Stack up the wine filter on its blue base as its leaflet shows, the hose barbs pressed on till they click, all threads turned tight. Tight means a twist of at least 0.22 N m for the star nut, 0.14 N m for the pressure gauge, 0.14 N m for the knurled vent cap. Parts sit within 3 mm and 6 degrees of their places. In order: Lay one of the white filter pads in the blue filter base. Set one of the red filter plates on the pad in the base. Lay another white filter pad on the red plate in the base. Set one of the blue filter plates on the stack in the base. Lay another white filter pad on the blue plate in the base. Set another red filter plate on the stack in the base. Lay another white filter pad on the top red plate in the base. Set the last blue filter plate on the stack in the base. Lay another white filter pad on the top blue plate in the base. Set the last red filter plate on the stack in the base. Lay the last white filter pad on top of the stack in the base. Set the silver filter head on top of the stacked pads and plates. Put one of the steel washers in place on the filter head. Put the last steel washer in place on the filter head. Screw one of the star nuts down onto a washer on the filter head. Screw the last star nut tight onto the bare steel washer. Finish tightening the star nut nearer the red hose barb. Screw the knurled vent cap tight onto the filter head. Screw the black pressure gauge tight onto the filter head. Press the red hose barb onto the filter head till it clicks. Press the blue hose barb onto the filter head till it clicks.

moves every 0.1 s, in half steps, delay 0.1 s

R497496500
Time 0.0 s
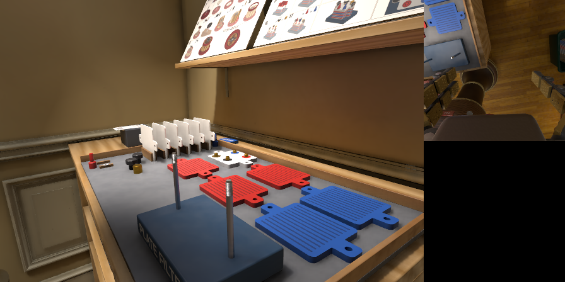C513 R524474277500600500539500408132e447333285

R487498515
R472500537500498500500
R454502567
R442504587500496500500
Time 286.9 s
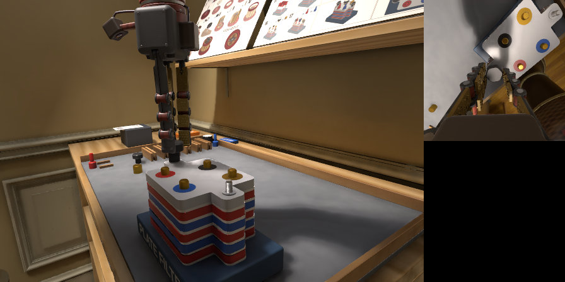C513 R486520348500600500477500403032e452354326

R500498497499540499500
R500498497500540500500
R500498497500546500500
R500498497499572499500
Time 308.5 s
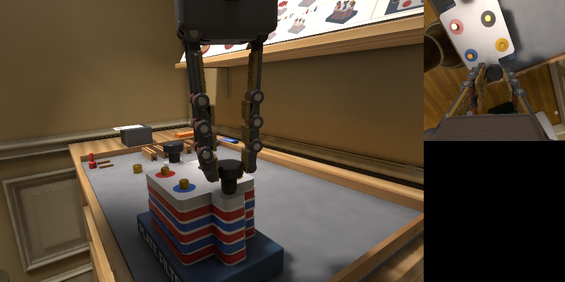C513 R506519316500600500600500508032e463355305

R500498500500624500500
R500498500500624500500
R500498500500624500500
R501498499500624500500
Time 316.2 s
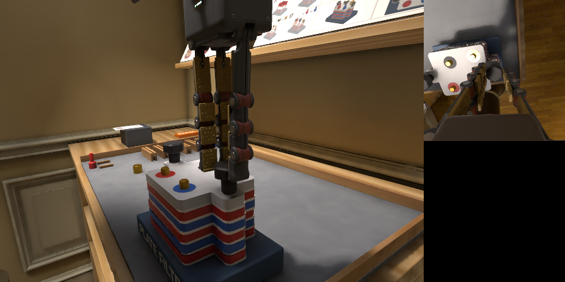C513 R505519316500600500533500406032e463355306

R500498497499624499500
R500498497499624499500
R500498497500624500500
R500498497499624501500
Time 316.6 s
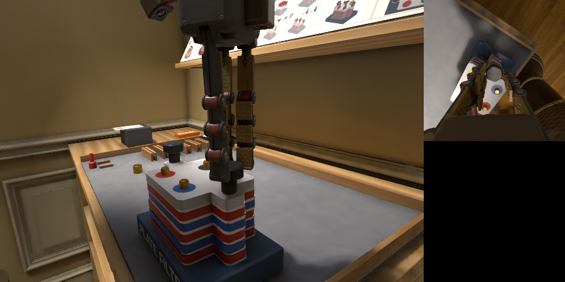C513 R505519316500600500439500421032e463355305

R500498497499624501500
R500498497499624501500
R500498497499624501500
R500498497499624501500
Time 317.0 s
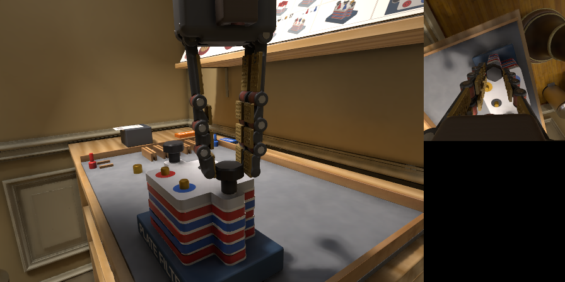C513 R506520316500600501401500486032e463355306

R500498497499624501500
R500498497499624501500
R500498497499618501500
R499498499500576500500
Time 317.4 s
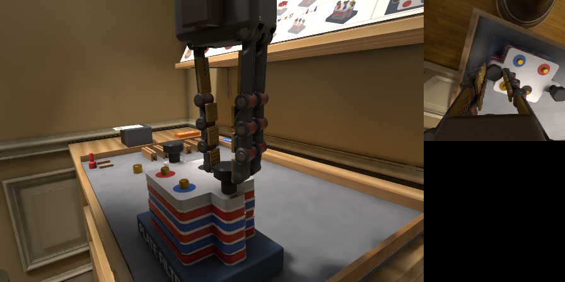C513 R506520316500600500426500567032e463355306

R499498499500530500500
hold
hold
R499498499500500500510
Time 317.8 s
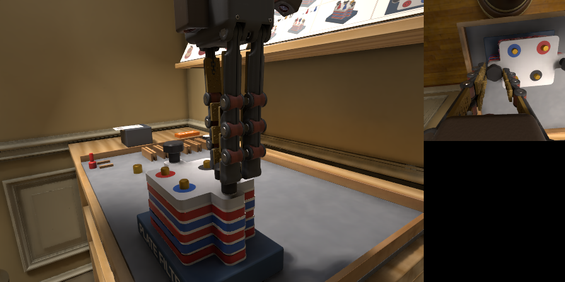C513 R506520316500600500453500588032e463355306

R499498499500500500508
hold
hold
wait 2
R497496497500492500500
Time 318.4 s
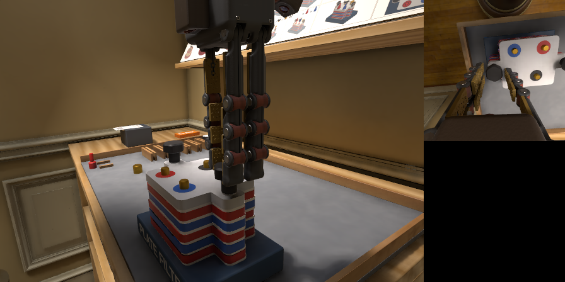C513 R506520316500600500453500588040e464355306

R497496497500452500500
R497496497500406500500
R499498499500382500500
R499498499501376501500
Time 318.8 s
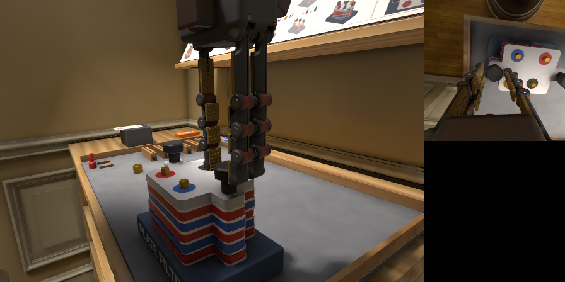C513 R506520316500600500420500560040e463355306

R497498497501376501500
R497496497501376501500
R497496497501376499500
R499496499501376499500
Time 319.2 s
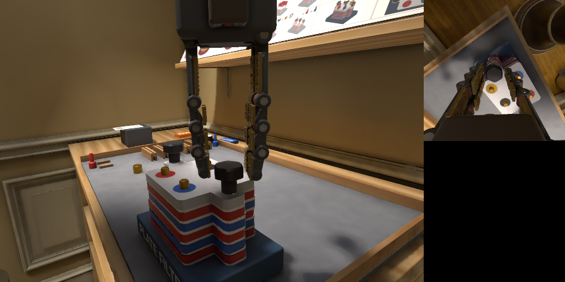C513 R506520316499600500403499477040e463355306

R499498499500376500500
R499498499500374500500
R500498497500374500500
R498496496500376500500
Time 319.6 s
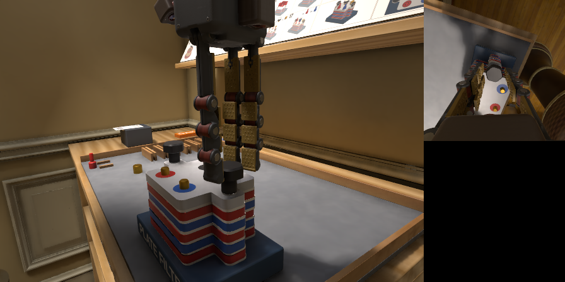C513 R506520316500600500447500415040e463355306

R497496497500376500500
R499498499500376500500
R499498499500376500500
R499498499500376500500
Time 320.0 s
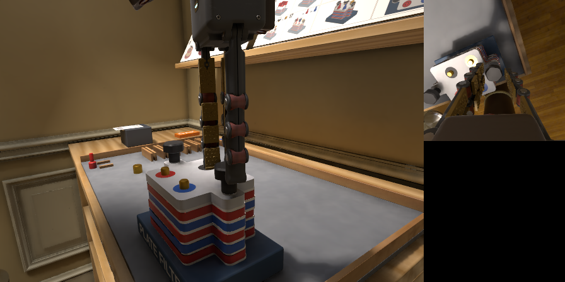C513 R506520316500600500541500409040e463355306

R499496499500376500500
R500496500500376500500
R500498500500376500500
R499498499500376500500
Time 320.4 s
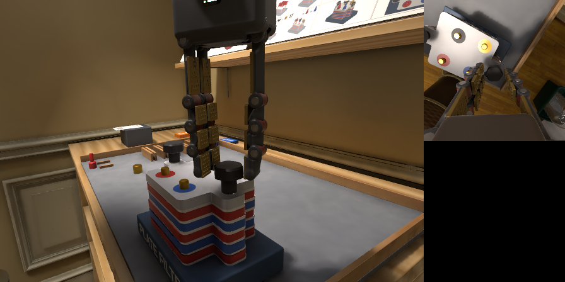C513 R506520316500600500593500463040e463355306

R499498499500376500500
R499496499500376500500
R499496499500374500500
R499496499501374501500
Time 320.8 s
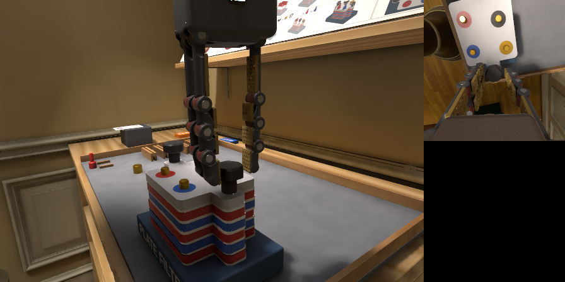C513 R506520316500600500588500548040e463355306

R499498499501376501500
R499498499500384500484
R499496499501424499500
hold
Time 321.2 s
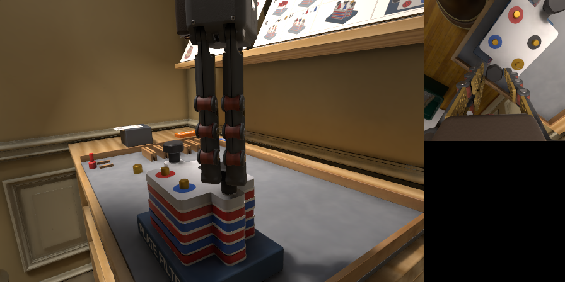C513 R506520316500600500512500599040e463355306

R499496499500496500500
R499498499
hold
hold
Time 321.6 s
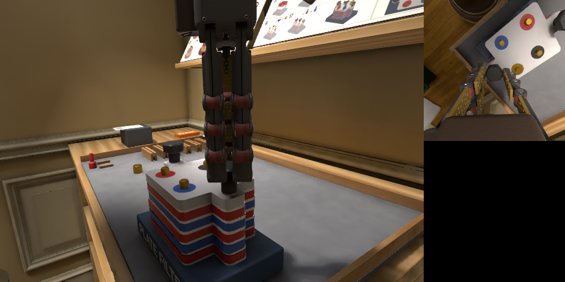C513 R506520316500600500506500600033e464355306

hold
hold
hold
R499498499500508500500
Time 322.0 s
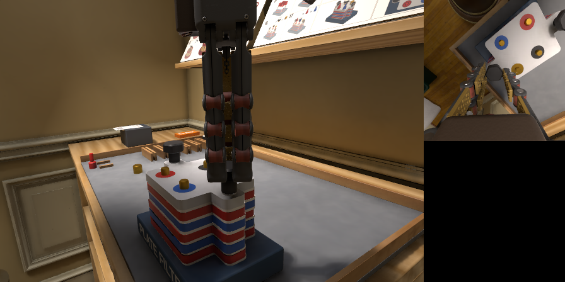C513 R506520316500600500506500600032e464355306

R499498499500548500500
R499498499500594500500
R499498499500620500500
R499498499500624500500
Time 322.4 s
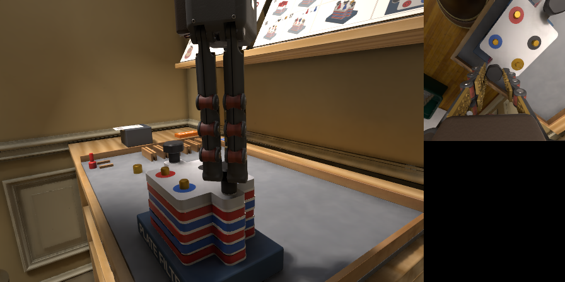C513 R506520316500600500548500588032e464355306

R499498499500624500500
R499498499499624499500
R499498499499624499500
R499498499500624500500
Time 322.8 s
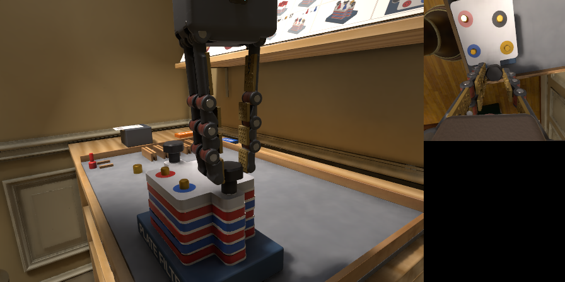C513 R506520316500600500595500530032e463355306

R499498499500626500500
R499498499500626500500
R499498499500624500500
R499498499500624500500
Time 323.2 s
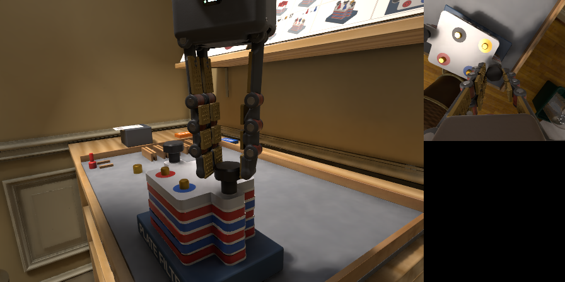C513 R506520316500600500584500445032e463355306

R499498499500624500500
R499498499499624499500
R499498499499624499500
R500498497499626499500
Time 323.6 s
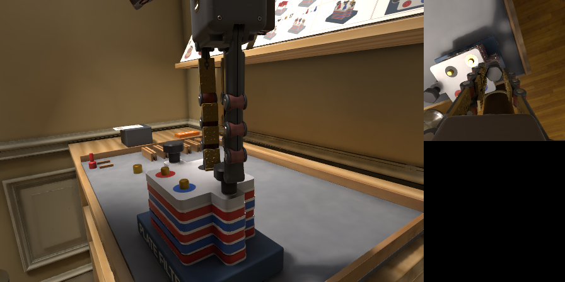C513 R505520316500600500511500401032e463355306

R500498497499624499500
R500498497499624499500
R500498497497624500500
R500498497499624501500
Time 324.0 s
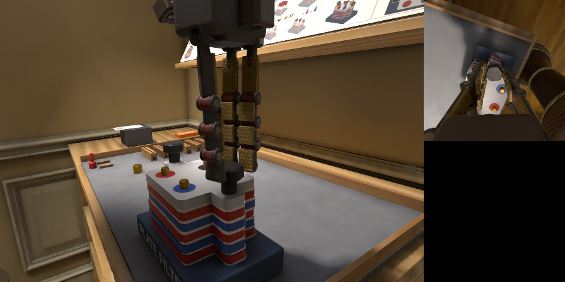C513 R505520316500600500430500428032e463355305

R500498497499624501500
R500498497499624501500
R500498497499624501500
R500498497499624501500
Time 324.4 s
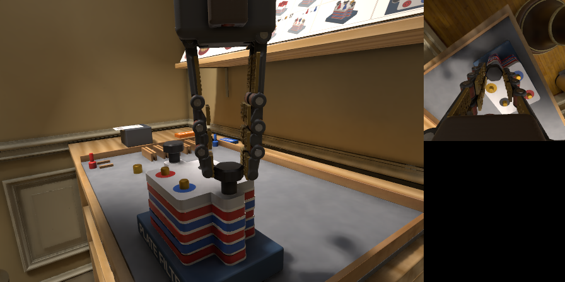C513 R506520316500600500400500508032e463355306

R500498497499624501500
R500498497500616500500
R499498499500576500500
hold
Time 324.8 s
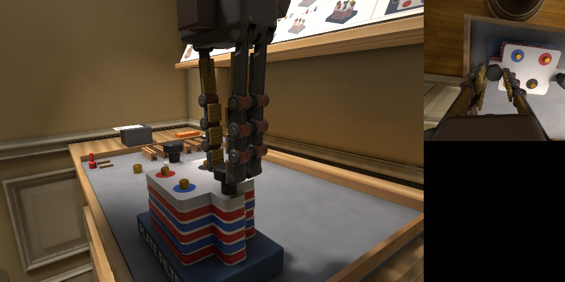C513 R506520316500600500441500581032e463355306

R499498499500506500500
hold
hold
R499498499500498500510
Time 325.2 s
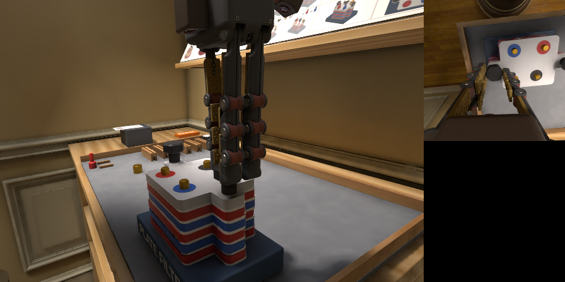C513 R506520316500600500453500588032e463356306

R499498499500498500508
R499498499500500500500
hold
R497498497
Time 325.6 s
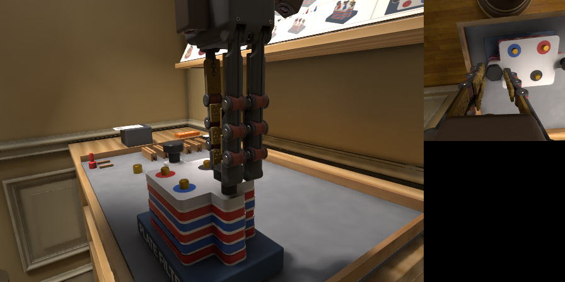C513 R506520316500600500453500588039e463356306

hold
R497496497500492500500
R499496499500450500500
R499498499500406500500
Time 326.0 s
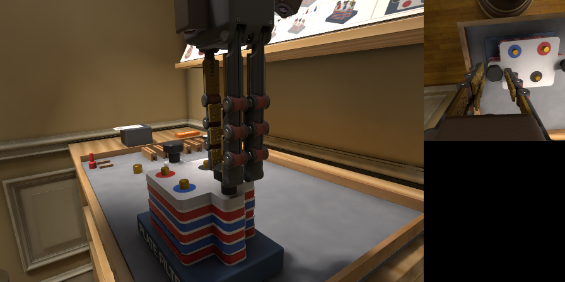C513 R506520316500600500448500586040e463356306

R499498499500382500500
R497498497500376500500
R497496497501374501500
R497496497501376501500
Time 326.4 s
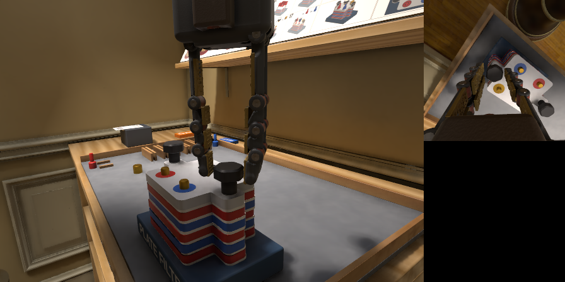C513 R506520316500600499402500520040e463356306

R499496499501376501500
R499498499501376499500
R499498499501376499500
R497498497500376500500
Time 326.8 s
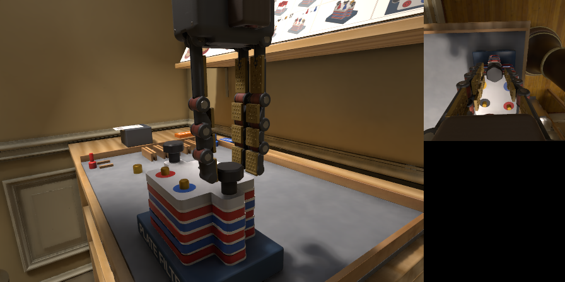C513 R506520316500600500422500437040e463356306

R497496497500376500500
R499496499500374500500
R500496497500374500500
R500498497500376500500
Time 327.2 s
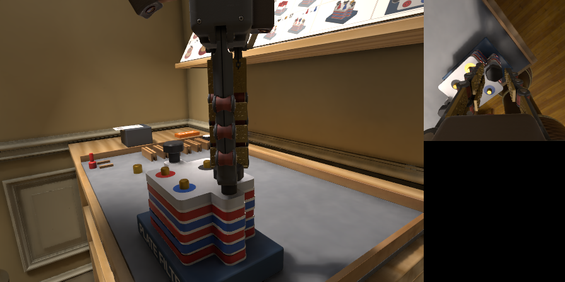C513 R506520316500600500510500401040e463355306

R500498497500376500500
R499498499500376500500
R499498499500376500500
R499498499500376500500
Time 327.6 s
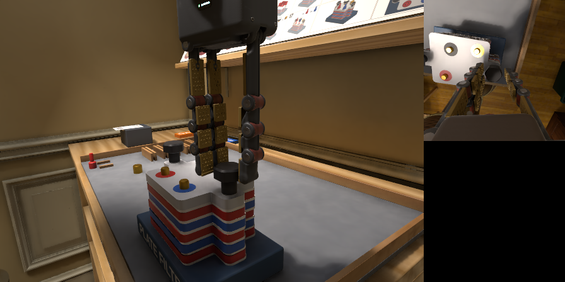C513 R506520316500600500576500436040e463355306

R500496500500376500500
R500496500500376500500
R499496499500374500500
R499498499500382500484
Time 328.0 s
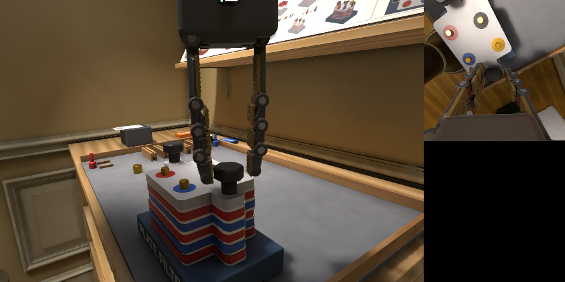C513 R506520316500600500598500518040e464356306

R499496499500424500500
R499498499500470500500
hold
hold
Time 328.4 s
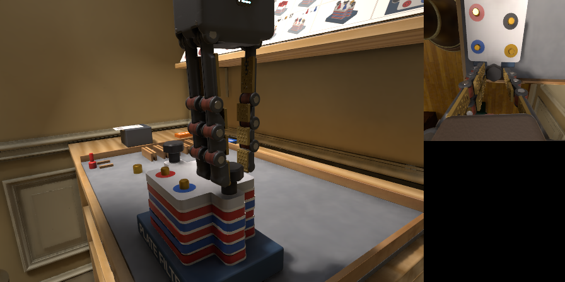C513 R506520316500600500581500559033e464356306

hold
hold
hold
R499496499500508500500
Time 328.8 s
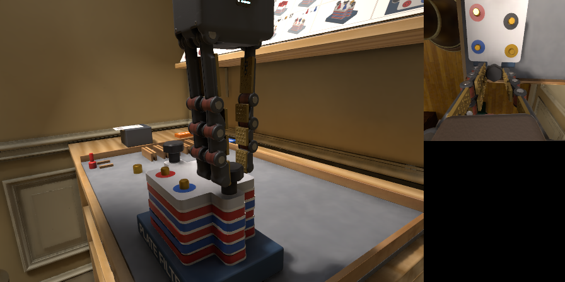C513 R506520316500600500581500559032e464356306

R499496499500546500500
R499496499500588500500
R499498499500610500500
R499498499500614500500
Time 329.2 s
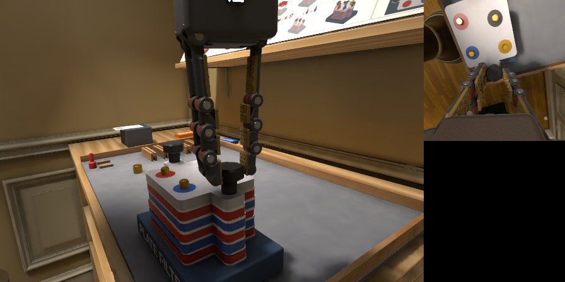C513 R506520316500600500598500522032e464356306

R499498499500616500500
R500498500500616500500
R500498500499616499500
R500498500499616499500
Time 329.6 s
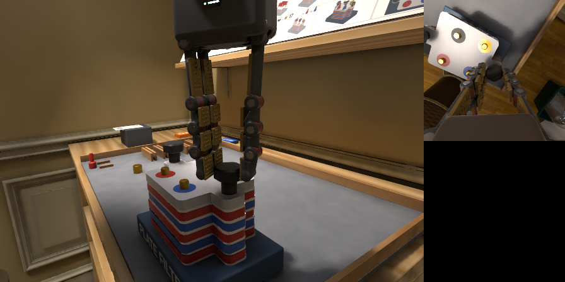C513 R506520316500600500577500436032e464356306

R500498500499616499500
R500498500499616499500
R500498500499616499500
R500498497499616499500
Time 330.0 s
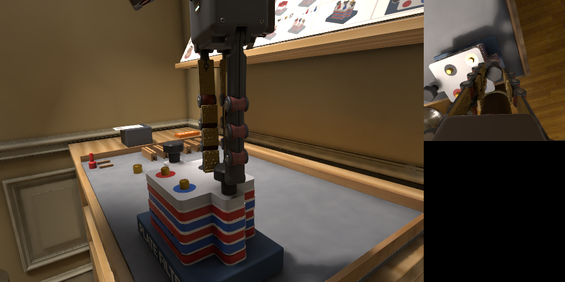C513 R505520316499600500516500401032e464356306

R500498497499616499500
R500498497499618499500
R500498497497618500500
R500498497497612500500
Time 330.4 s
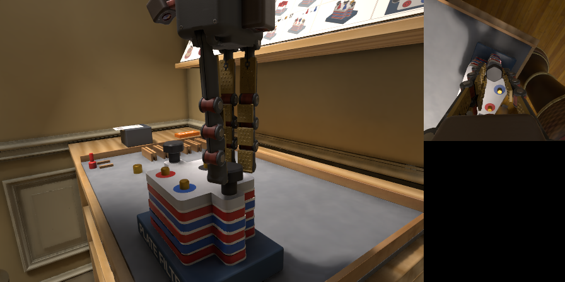C513 R505520316500600501439501421032e463356305

R500498497497590500500
R500498497499568501500
R500496497500554500500
R500496497500550500500
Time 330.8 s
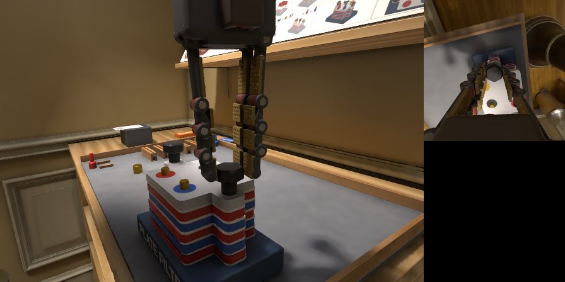C513 R506520316500600500405500468032e463356306

R500496497500550500500
R500496497500548500500
R500496497500538500500
R500496497500526500500
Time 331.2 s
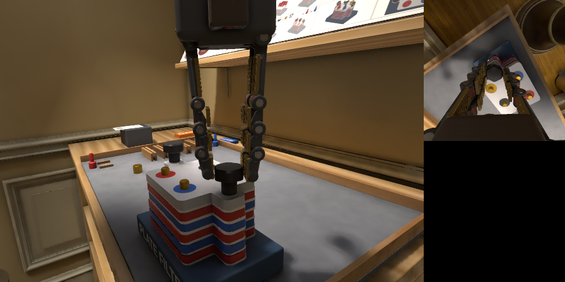C513 R506520316500600500400500501032e463356306

R500496497500520500500
R499496499500518500500
R499496499500518500500
R499496499500518500500
